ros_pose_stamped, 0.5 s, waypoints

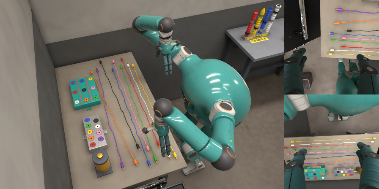R 288 -107 318, 0 0 -100, 0 100 0, 126, tips 0 -75 146, 12 74 147, -12 74 147. L 454 268 228, -1 0 -100, 0 -100 0, 126, tips 0 75 145, 12 -74 147, -12 -74 147. Base. Camera 708 741 1162, -22 -61 -76, -94 33 0
right_pose: {position: {x: 0.2875, y: -0.1073, z: 0.3183}, orientation: {x: 0.000, y: -1.000, z: 0.000, w: 0.000}}
right_gripper: {position: 0.1261}
right_thumb: {thumb_x: 0.0000, thumb_y: -0.0749, thumb_z: 0.1456}
right_index: {index_x: 0.0115, index_y: 0.0736, index_z: 0.1467}
right_middle: {middle_x: -0.0115, middle_y: 0.0736, middle_z: 0.1467}
left_pose: {position: {x: 0.4541, y: 0.2681, z: 0.2285}, orientation: {x: -1.000, y: 0.000, z: 0.003, w: 0.001}}
left_gripper: {position: 0.1261}
left_thumb: {thumb_x: 0.0000, thumb_y: 0.0751, thumb_z: 0.1454}
left_index: {index_x: 0.0115, index_y: -0.0741, index_z: 0.1465}
left_middle: {middle_x: -0.0115, middle_y: -0.0741, middle_z: 0.1465}
base: {forward: 0.0000, left: 0.0000, turn_left: 0.000}

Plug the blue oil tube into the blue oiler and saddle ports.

right_pose: {position: {x: 0.2843, y: -0.1069, z: 0.3126}, orientation: {x: 0.000, y: -1.000, z: 0.000, w: 0.000}}
left_pose: {position: {x: 0.4524, y: 0.2671, z: 0.2249}, orientation: {x: -1.000, y: 0.001, z: 0.002, w: 0.001}}
base: {forward: -0.0002, left: -0.0001, turn_left: 0.000}
